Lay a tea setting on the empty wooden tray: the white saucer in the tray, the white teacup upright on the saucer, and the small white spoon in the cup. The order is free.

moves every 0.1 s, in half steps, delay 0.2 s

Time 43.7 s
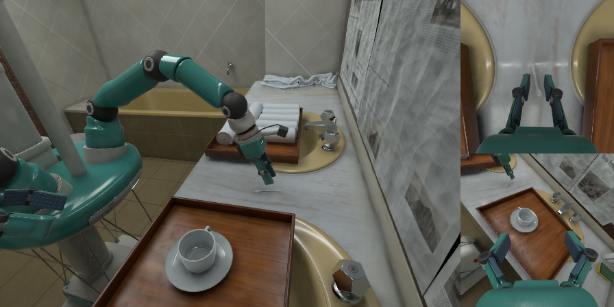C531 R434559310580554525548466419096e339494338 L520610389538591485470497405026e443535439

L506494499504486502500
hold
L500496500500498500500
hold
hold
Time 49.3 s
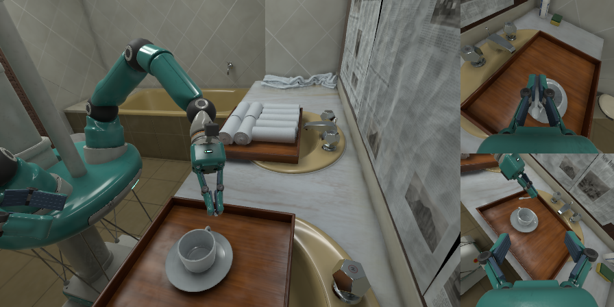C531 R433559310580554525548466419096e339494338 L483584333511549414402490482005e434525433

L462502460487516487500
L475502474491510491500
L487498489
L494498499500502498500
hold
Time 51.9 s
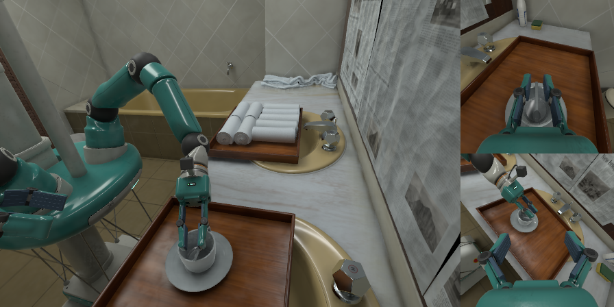C531 R434559310580554525548466419096e339494338 L472595325502538407400500498026e435532427

L468442539
L468446541500502500525
L472452539
L475456533500500500519
L480468524
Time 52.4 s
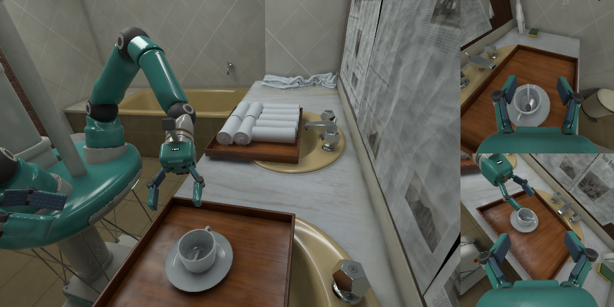C531 R433559310580554525549466419096e339494338 L465578335502537407400500497077e429516438

L486480516
L493490507
L498494502
hold
hold
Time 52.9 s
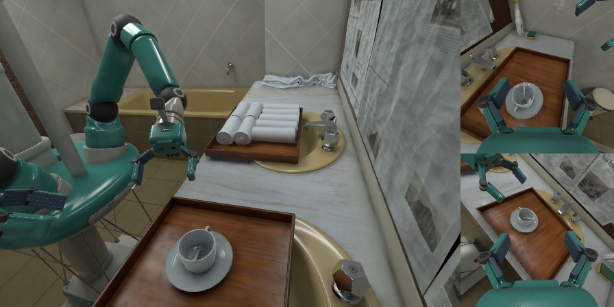C531 R433559310580554525549466419096e339494338 L461571341503537407400500497096e424510444

hold
hold
L500498500
hold
hold
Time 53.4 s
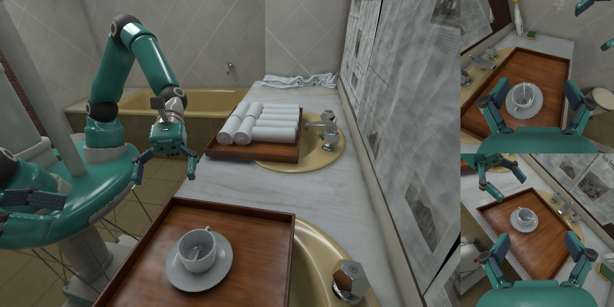C531 R433559310580554525548466419096e339494338 L461570341502537407400500498096e424510444

L500498500
hold
hold
hold
hold
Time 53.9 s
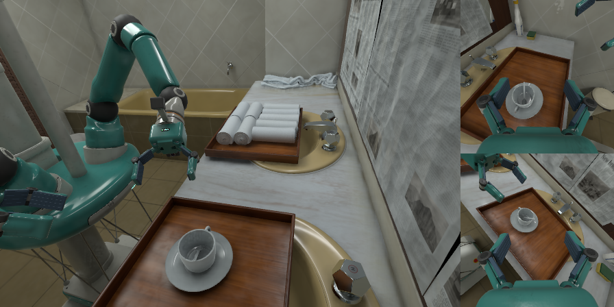C531 R433559310580554525548466419096e339494338 L461571341502537407400500498096e424510444

done
